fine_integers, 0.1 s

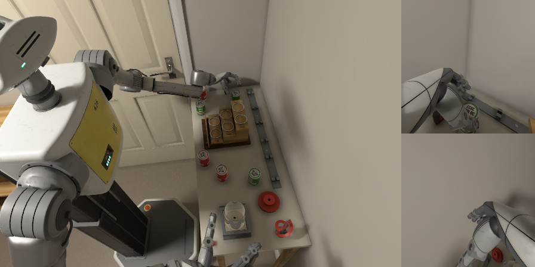R 477 -256 1266, 54 84 1, 78 -50 -38, 104, tips 9 -10 133, 25 112 135, 7 113 135, -11 113 131. L 554 609 914, 61 -25 -75, -54 -83 -16, 70, tips 12 -8 134, 25 -93 136, 7 -94 136, -11 -44 71. Base. Camera 464 -420 1894, -8 60 -80, 99 0 -11
47657,-25554,126631,-16584,-5199,-13398,10370,876,-994,13308,2490,11225,13492,653,11269,13534,-1139,11309,13134,55408,60901,91381,27450,-9107,10913,6967,1157,-781,13405,2533,-9346,13552,662,-9390,13574,-1070,-4354,7102,0,0,0

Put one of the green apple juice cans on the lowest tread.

47632,-25546,126617,-16569,-5186,-13400,10370,877,-993,13308,2491,11221,13493,655,11266,13535,-1140,11305,13136,55454,60874,90797,27490,-9115,10931,7011,1114,-815,13401,2531,-9360,13552,659,-9404,13576,-1068,-4304,7066,-1,-7,-5
